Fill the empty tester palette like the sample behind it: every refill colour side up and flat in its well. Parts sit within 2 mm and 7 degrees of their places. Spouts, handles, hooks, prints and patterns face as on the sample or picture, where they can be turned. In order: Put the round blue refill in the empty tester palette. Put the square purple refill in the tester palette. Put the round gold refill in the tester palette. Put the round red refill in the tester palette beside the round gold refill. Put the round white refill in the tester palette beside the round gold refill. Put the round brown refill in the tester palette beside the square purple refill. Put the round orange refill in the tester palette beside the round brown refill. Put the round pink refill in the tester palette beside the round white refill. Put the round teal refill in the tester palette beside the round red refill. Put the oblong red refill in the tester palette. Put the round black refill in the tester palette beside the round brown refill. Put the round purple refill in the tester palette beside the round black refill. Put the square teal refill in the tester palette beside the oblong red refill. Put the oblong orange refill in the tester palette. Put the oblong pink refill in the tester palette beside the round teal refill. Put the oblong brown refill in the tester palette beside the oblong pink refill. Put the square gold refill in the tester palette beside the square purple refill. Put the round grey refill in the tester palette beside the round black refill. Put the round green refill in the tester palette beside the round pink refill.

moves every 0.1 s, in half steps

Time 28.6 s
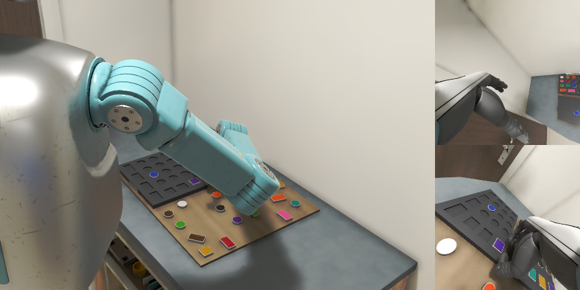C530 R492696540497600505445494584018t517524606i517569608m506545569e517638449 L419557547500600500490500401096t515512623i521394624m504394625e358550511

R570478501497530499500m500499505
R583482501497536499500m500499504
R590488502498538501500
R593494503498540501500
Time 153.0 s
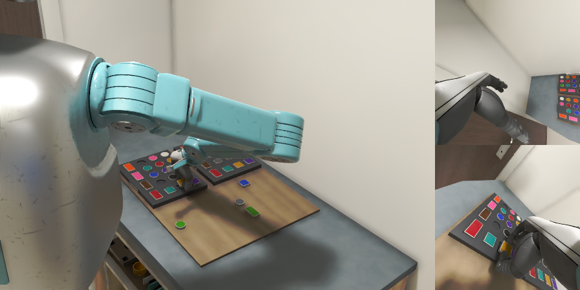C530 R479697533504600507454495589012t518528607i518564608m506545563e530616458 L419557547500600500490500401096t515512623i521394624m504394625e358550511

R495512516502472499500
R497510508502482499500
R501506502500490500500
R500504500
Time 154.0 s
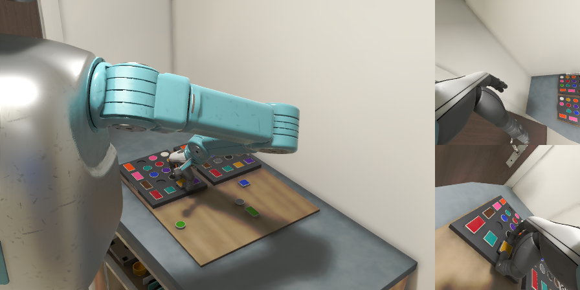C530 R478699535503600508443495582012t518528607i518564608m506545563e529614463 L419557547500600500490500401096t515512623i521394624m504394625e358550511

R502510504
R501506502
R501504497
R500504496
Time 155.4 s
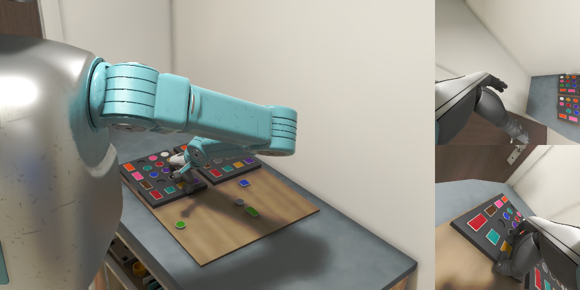C530 R478701534504600508444496583012t518528607i518564608m506545563e528616463 L419557547500600500490500401096t515512623i521394624m504394625e358550511

R500502500498500505500t500500501i500499500
R501500502496500506500t500499500i500501500
R503498501496500504500t500498500i500502500
R503492501t500497501i500503500
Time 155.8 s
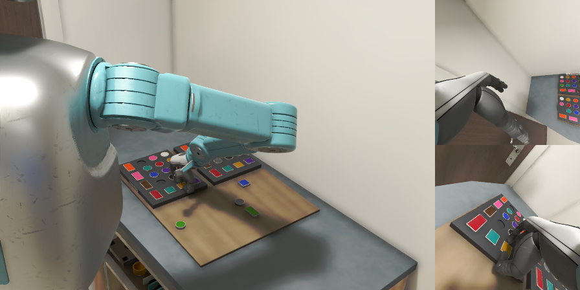C530 R479701534501600505444496583013t517527607i517565608m506545563e528614464 L419557547500600500490500401096t515512623i521394624m504394625e358550511

R504482500t500496500i500504500m500499502
R514474493500504500500t500498499m500499506
R530468489500508500500
R549470482498518501500i500501499m500500506
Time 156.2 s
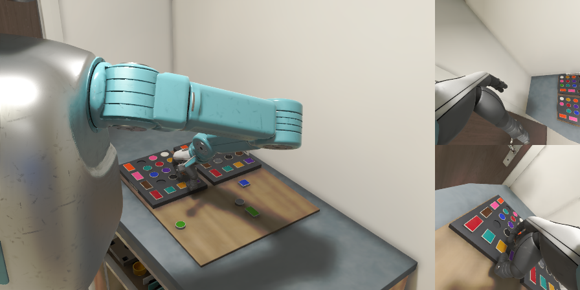C530 R482696533501600505447496584017t517524606i517569608m506543568e531611461 L419557547500600500490500401096t515512623i521394624m504394625e358550511

R565474478498528501500m500500505
R580484471498536501500m500500504
R586492470498540501500m500500503
R589502471496540502500
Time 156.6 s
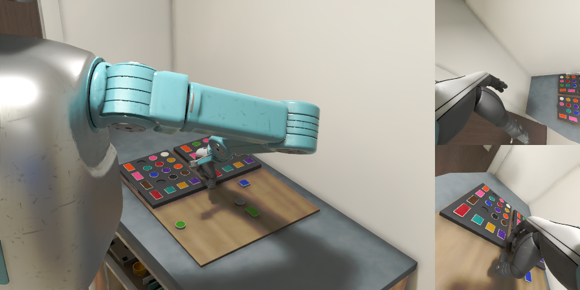C530 R497693528501600504468497595018t517524606i517570607m506543573e536607450 L419557547500600500490500401096t515512623i521394624m504394625e358550511

R584508471496538502500
R575514476498538501500
R563518479498540501500
R550522484498540501500
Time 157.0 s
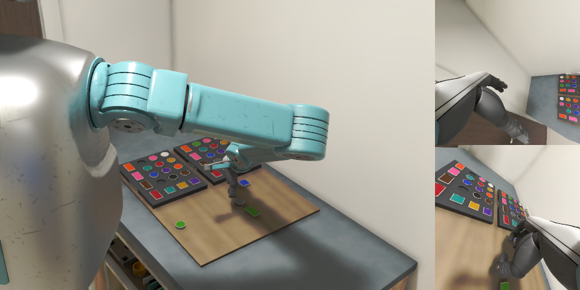C530 R513695523500600501496499600018t517524606i517570607m506543574e538606443 L419557547500600500490500401096t515512623i521394624m504394625e358550511

R537524488498536501500
R519522493498528501500
R508516498497518499500
R503508501499510498500
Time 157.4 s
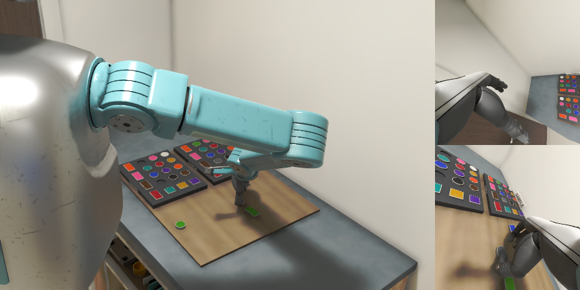C530 R518699521500600500516500599018t517524606i517570607m506543574e537608442 L419557547500600500490500401096t515512623i521394624m504394625e358550511

hold
R499500498
hold
hold
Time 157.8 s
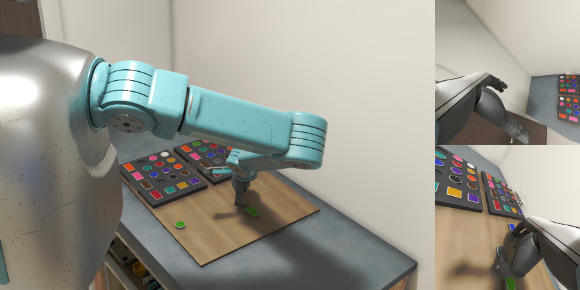C530 R518700521500600500518500598018t517524606i517570607m506543574e537609442 L419557547500600500490500401096t515512623i521394624m504394625e358550511

hold
R500508500
R500514500
R498518501
R498518501e496506511
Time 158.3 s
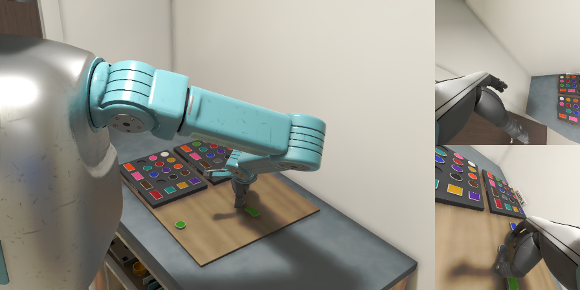C530 R518702521500600500518500598018t517524606i517570607m506543574e536610443 L419557547500600500490500401096t515512623i521394624m504394625e358550511

R499516498e497504508
R500510500
hold
hold
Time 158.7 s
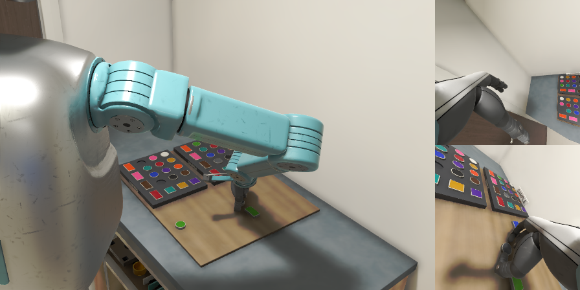C530 R518704521501600500518500598018t517524606i517570607m506543574e536611444 L419557547500600500490500401096t515512623i521394624m504394625e358550511

hold
Rt500505500i500495500
hold
Ri500495500
Ri500495500
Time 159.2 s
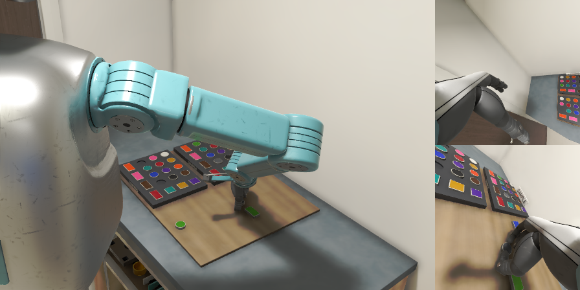C530 R518704521500600500518500598011t517528606i517565608m506543574e536611444 L419557547500600500490500401096t515512623i521394624m504394625e358550511

Rt500497500i500499500
Rt500500499i500498499m500500499
Rt500503498i500497498m500500497
Rt500505498i501495498
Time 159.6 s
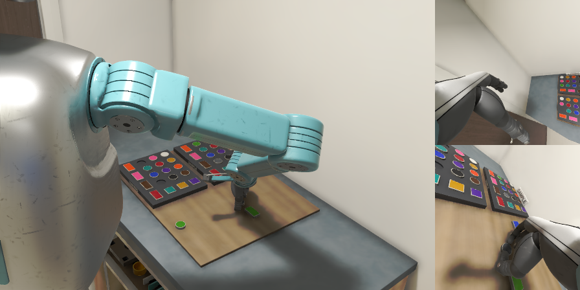C530 R518704521501600500518500598011t517527606i518564607m507543573e536611444 L419557547500600500490500401096t515512623i521394624m504394625e358550511

R498494501t500502499i500497499m500500497
R496486502m500500497
R485474505m500500497
R466464513m500500497
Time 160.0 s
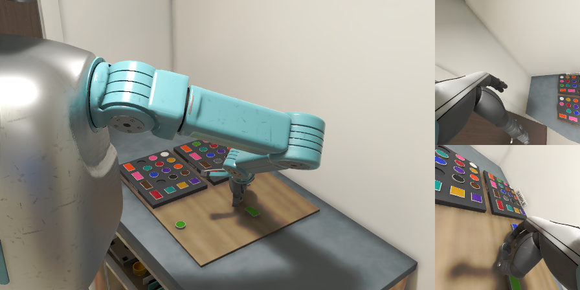C530 R516701521501600500518500598011t517528606i518564608m507543569e536610444 L419557547500600500490500401096t515512623i521394624m504394625e358550511

R441462521
R418466528499500498500
R403474533
R395482537500500496500
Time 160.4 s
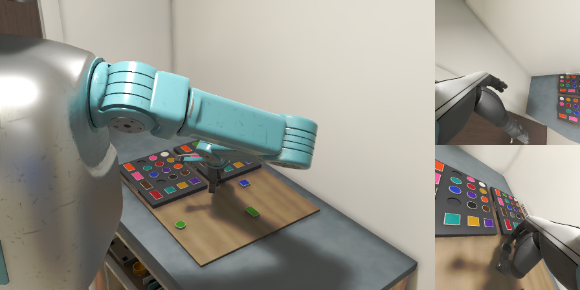C530 R501695526501600500518500598011t517528606i518564608m507543567e534613449 L419557547500600500490500401096t515512623i521394624m504394625e358550511

R391490537499500494500m500501500
R389496538500500491500t500501500e447552569
R394502535500500491500e441548570
R404508532501500493500e437544563
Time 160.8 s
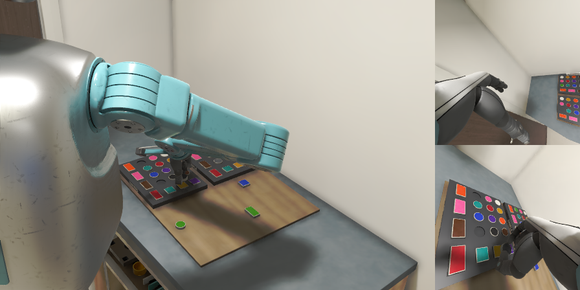C530 R479694534507600500518499598011t518528607i518564608m507544567e523624462 L419557547500600500490500401096t515512623i521394624m504394625e358550511

R418512528500500496500
R435516522500500496500
R453518514
R473518509499500498500
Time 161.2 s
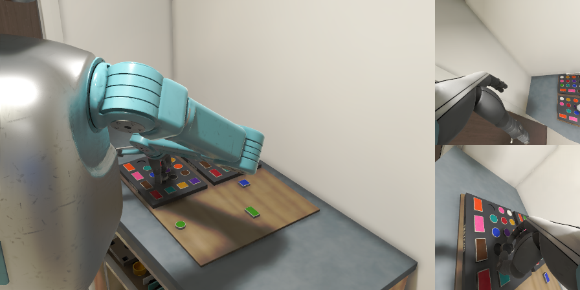C530 R464697539510599499518499598011t518528607i518564608m507544567e512631470 L419557547500600500490500401096t515512623i521394624m504394625e358550511

R487514504
R496508502
hold
hold
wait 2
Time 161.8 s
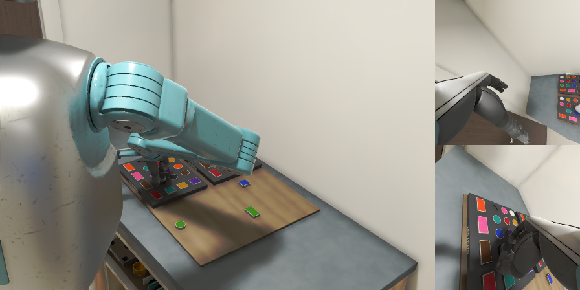C530 R463698539510599499518499598011t518528607i518564608m507544567e510632471 L419557547500600500490500401096t515512623i521394624m504394625e358550511

R502506499
R504510498
R504510498501500502500
R502506499
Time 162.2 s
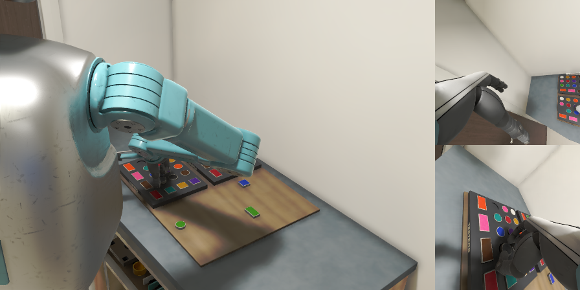C530 R464700539510600499518499598011t518528607i518564608m507544567e510633471 L419557547500600500490500401096t515512623i521394624m504394625e358550511

R498504501
R496502502
R496504500
R498506501
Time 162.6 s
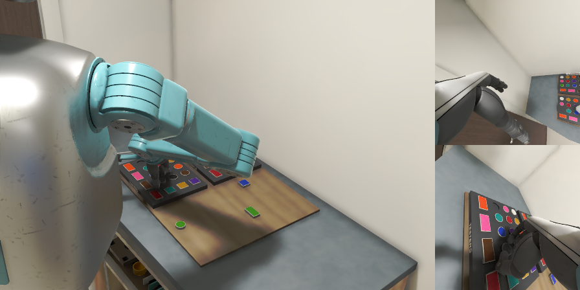C530 R463701539509600499518499598011t518528607i518564608m507544567e510633471 L419557547500600500490500401096t515512623i521394624m504394625e358550511

R500504500
R502502499
R502502499
hold
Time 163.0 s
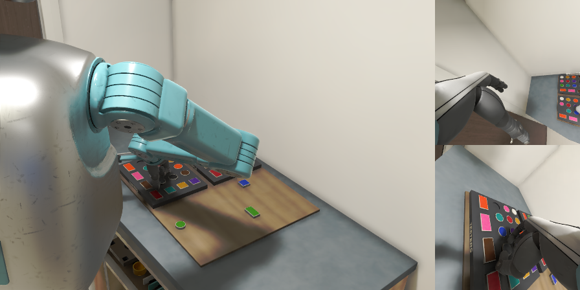C530 R463701539509600500518499598011t518528607i518564608m507544567e510633471 L419557547500600500490500401096t515512623i521394624m504394625e358550511

Rt499501498
hold
hold
hold
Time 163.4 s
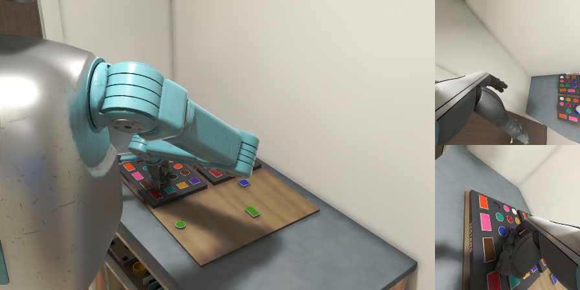C530 R463701539509600499518499598012t517528606i518564608m507544567e510633470 L419557547500600500490500401096t515512623i521394624m504394625e358550511

R500500500501500502500t500501500i500499500
R500500500502500504500t500500501i500499500
R502498499501500506500t500499500i500501500
R502496499501500506500t500498500i500502500
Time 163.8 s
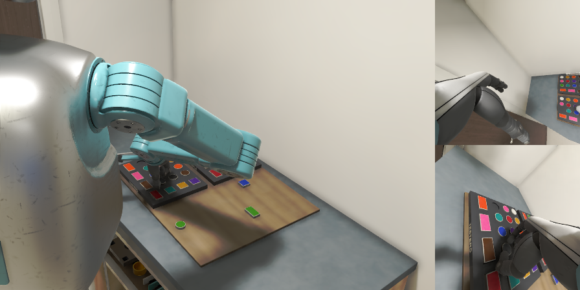C530 R463701539506600500518499598012t517527607i518564608m507544567e511633470 L419557547500600500490500401096t515512623i521394624m504394625e358550511

R501488497t500497500i500504500
R503480492i500505500m500499503
R510470475500498500500m500499505
R519466453500496500500m500500505
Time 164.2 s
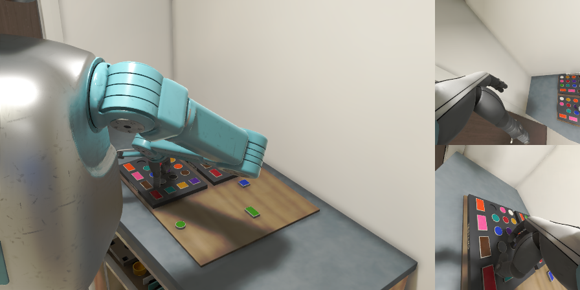C530 R465696535505600501517498598017t517525607i518570608m507543571e514632468 L419557547500600500490500401096t515512623i521394624m504394625e358550511

R529472425498494501500m500500504e555468454
R534480407499490503500
R538490398499486503500
R539500395499482503500
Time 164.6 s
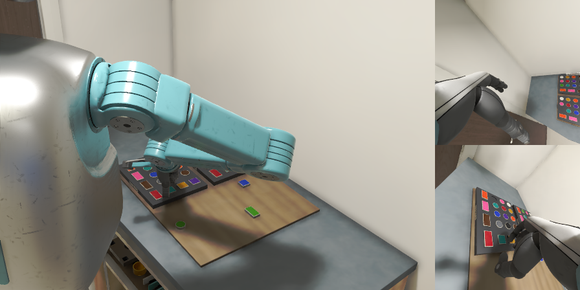C530 R472693516504600501509499600017t517524607i518570608m507543574e526624456 L419557547500600500490500401096t515512623i521394624m504394625e358550511

R538510402498480505500
R534516411498478505500
R529522428497482504500
R521526447499486503500
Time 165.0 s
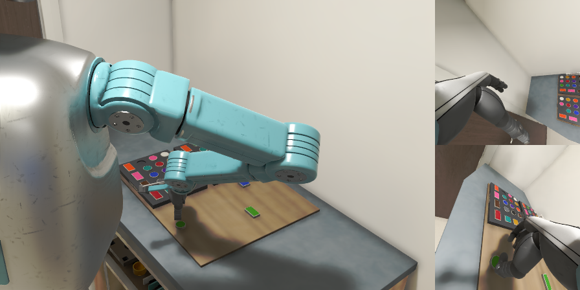C530 R478696500501600501497499600017t517524607i518570608m507543574e535615441 L419557546500600500490500401096t515512623i521394624m504394625e358550511

R512526467499490503500
R507522483498494501500
R502512495
R500504500
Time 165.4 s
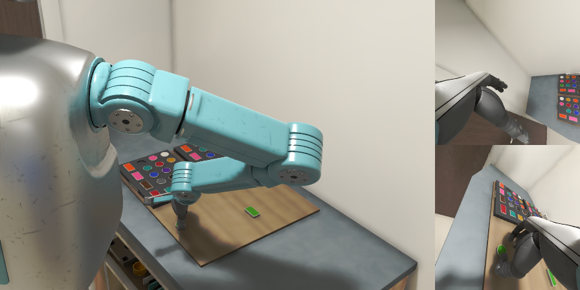C530 R480700496500600500492500600017t517524607i518570608m507543574e536614439 L419557547500600500490500401096t515512623i521394624m504394625e358550511

hold
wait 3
R500506500
R498514501
R498518501
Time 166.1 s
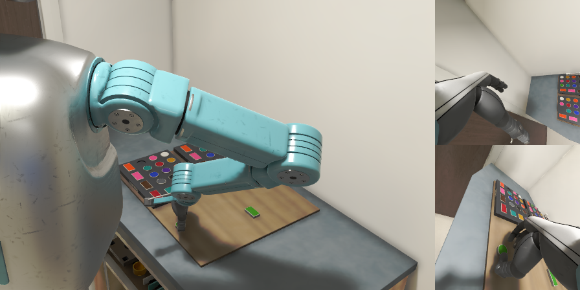C530 R480701496500600500492500600017t517524607i518570608m507543574e535615439 L419557547500600500490500401096t515512623i521394624m504394625e358550511

R500518500
R500514500
R500510500
hold
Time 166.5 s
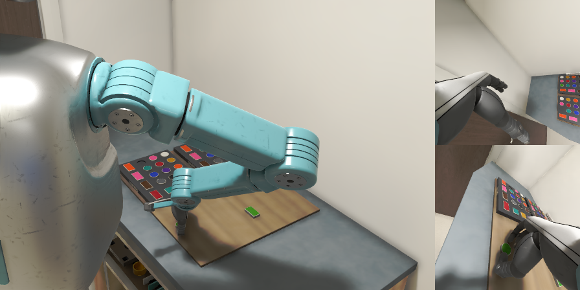C530 R480704496500600500492500600017t517524607i518570608m507543574e534616439 L419557547500600500490500401096t515512623i521394624m504394625e358550511

R500502500
hold
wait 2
Rt500505500i500495500
hold
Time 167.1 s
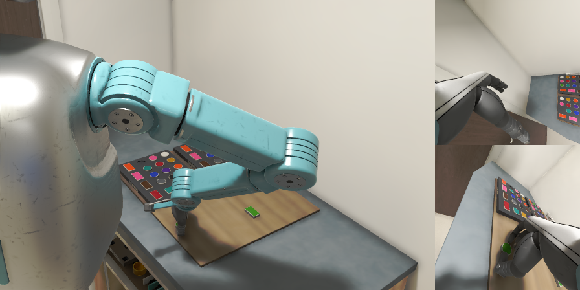C530 R480704496500600500492500600014t517527607i517567608m507543574e534617439 L419557547500600500490500401096t515512623i521394624m504394625e358550511

Ri500495500
Ri500495500
Rt500498499i500498499
Rt500501498i500497498m500500498
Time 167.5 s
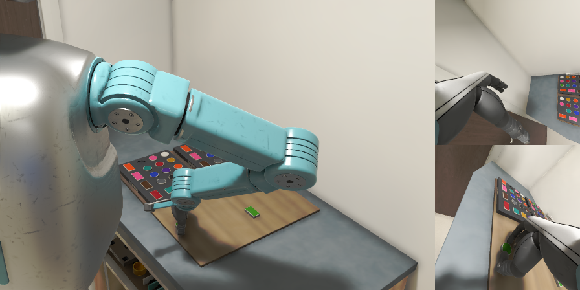C530 R480704496500600500492500600012t517527607i518564608m507543574e534617439 L419557547500600500490500401096t515512623i521394624m504394625e358550511

Rt501504497i501496497m500500497
Rm500500497
R499494503t500506498i501494498m500500497
R498484505m500500497
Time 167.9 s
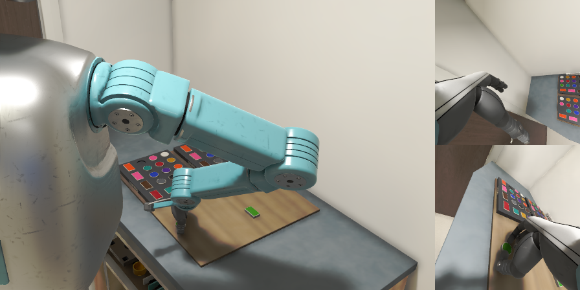C530 R480704496500600500492500600011t518528606i518565608m507543570e534616439 L419557547500600500490500401096t515512623i521394624m504394625e358550511

R492474520m500500497e503490514
R480466541t500505498m500500497e496500529
R468466565e487514545
R457470584502500499500m500500497e476528559
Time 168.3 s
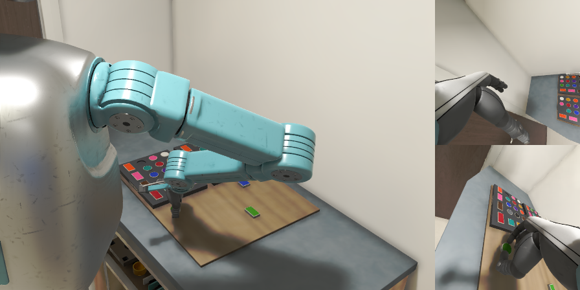C530 R476698504500600500492500600011t518528607i518564608m507543567e533617444 L419557546500600500490500401096t515512623i521394624m504394625e358550511

R451476598501500497500e463534574
R447482605500500496500
R446486607502500495500m500501498
R446490607502500495500
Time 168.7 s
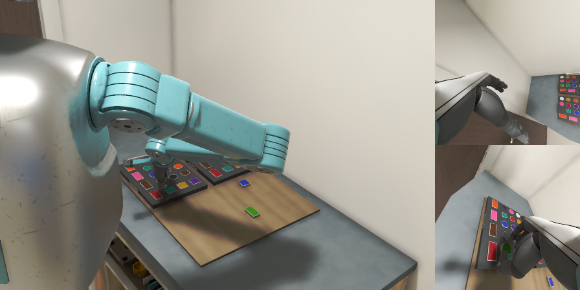C530 R464694528504600501492500600011t518528607i518564608m507544564e524624461 L419557547500600500490500401096t515512623i521394624m504394625e358550511

R448496606502500495500
R448500606502500495500e428516583
R448504602504500494500e423510579
R450506597504500494500
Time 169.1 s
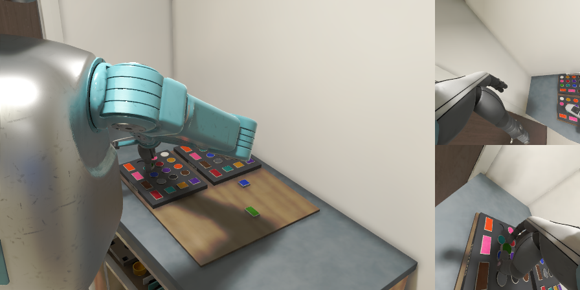C530 R454694547507600501492499600011t518528607i518564608m507545563e509628478 L419557547500600500490500401096t515512623i521394624m504394625e358551511

R457510584502500495500
R467514568
R477518547501500497500
R487518529
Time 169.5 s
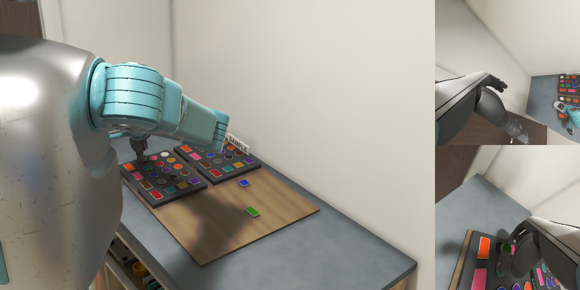C530 R447697563510599501492500600011t518528607i518564608m507545563e495629487 L419557547500600500490500401096t515512623i521394624m504394625e358550511

R493514513502500499500
hold
R500504500
hold
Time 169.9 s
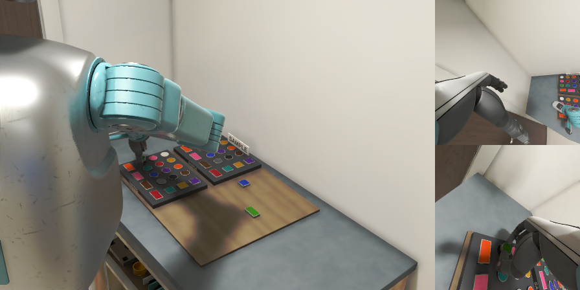C530 R446698564510599502492499600011t518528607i518564608m507545563e492629488 L419557547500600500490500401096t515512623i521394624m504394625e358550511

hold
hold
R502504499
R501510497
R499510498498500501500
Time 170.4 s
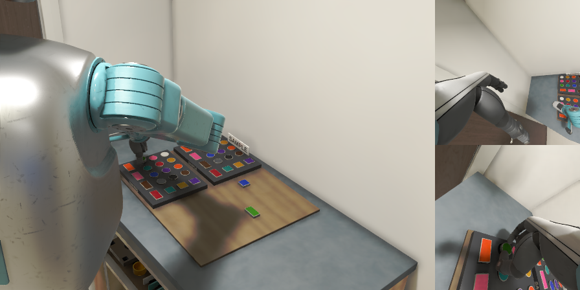C530 R446699563510599502492499600011t518528607i518564608m507545563e492630487 L419557547500600500490500401096t515512623i521394624m504394625e358550511

R500506500
R498504501
hold
R497504499
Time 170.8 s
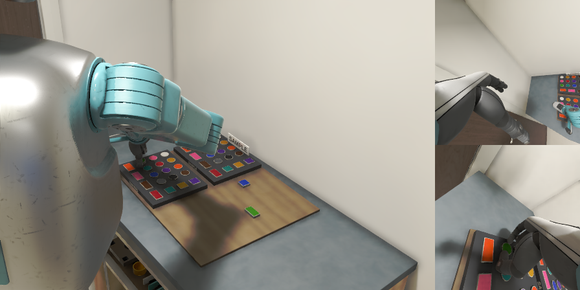C530 R446701563510599501492500600011t518528607i518564608m507545563e491630487 L419557547500600500490500401096t515512623i521394624m504394625e358550511

R500506500
hold
R500502500
hold
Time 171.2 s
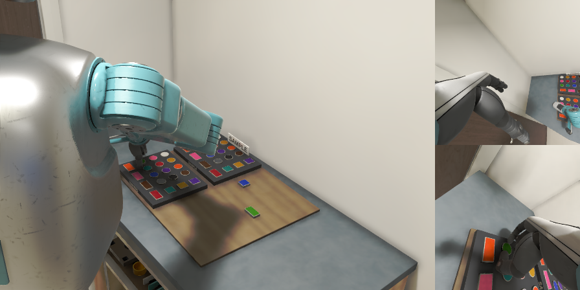C530 R446701563510599501492499600011t517528607i518564608m507545563e491631487 L419557547500600500490500401096t515512623i521394624m504394625e358550511

R500502500
hold
hold
hold
R500500500501500502500t500503499i501497499
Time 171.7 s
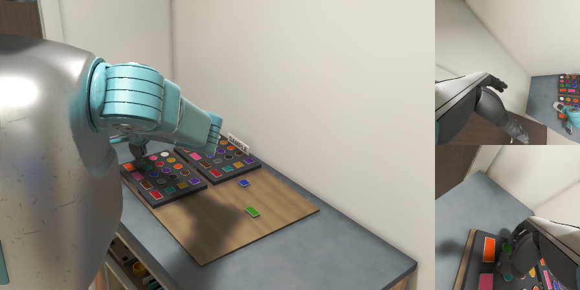C530 R446701563510599501492499600011t517528607i518564608m507545563e491631487 L419557547500600500490500401096t515512623i521394624m504394625e358550511

R500500500500500504500t499500500i500499500
R500500500498500505500t500499500i500501500
R502498499498500505500t500498500i499502500
R503490501t500497500i499503500
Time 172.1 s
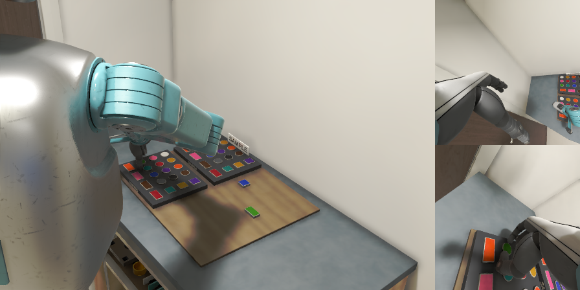C530 R446701563507600501492500600013t517527607i518565608m507545563e492631487 L419557547500600500490500401096t515512623i521394624m504394625e358550511

R500482500501500502500t500497500i500504500m500499503
R498472501i500503500m500500506
R500470500m500500506
R501480502m500500506
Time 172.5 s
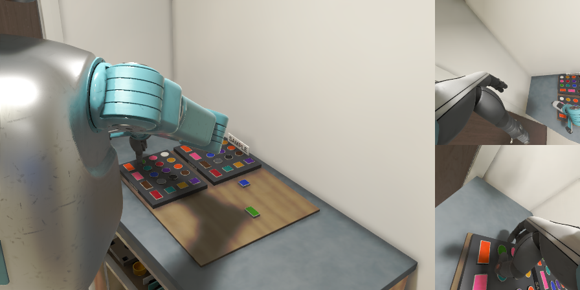C530 R446696563506600501492499600017t517524607i517569608m507544568e494629487 L419557547500600500490500401096t515512623i521394624m504394625e358550511

Rm500500505
R500500500m500500504
Re502494504
hold
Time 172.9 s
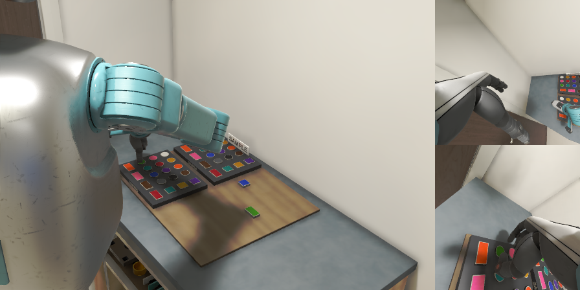C530 R446695564506600501492499600017t517524607i517569608m507544573e495628487 L419557547500600500490500401096t515512623i521394624m504394625e358550511

hold
hold
R502490499t499495500i499505500
R504480496t498490502i498511502
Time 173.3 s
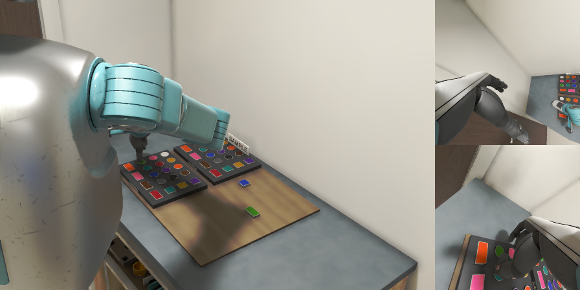C530 R446695563506600501492499600019t517523607i517570608m507544574e495628488 L419557547500600500490500401096t515512623i521394624m504394625e358550511

R514464488500502500500t497486510i498515510
R525454479500504500500t499486514i499514516
R539444467501508502500t502484514i500515513
R551440454499514503500t503482508i500516506
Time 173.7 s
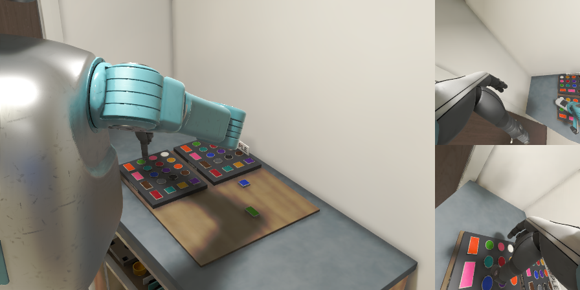C530 R452684558505600502496499600052t516501623i515594625m507544574e503625485 L419557547500600500490500401096t515512623i521394624m504394625e358550511

R563440446499522503500t502483502i501514500
R567442442499528503500t498490499e564472459
R571446440499532503500t498495499e562470458
R571448440500536504500
